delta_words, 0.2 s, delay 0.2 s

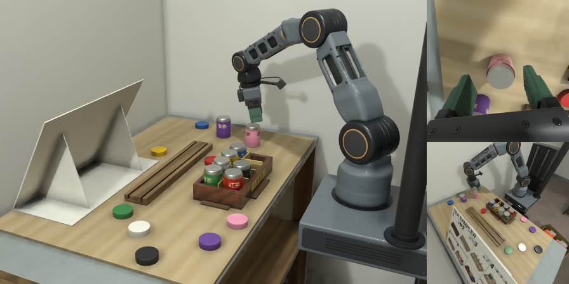R 142 525 1536, 20 98 -1, -8 0 -100, 70. Base. Camera 1444, 0 38 93, 100 0 0

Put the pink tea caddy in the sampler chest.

R right 1 down 32 near 1 tipaway 0 B500500500
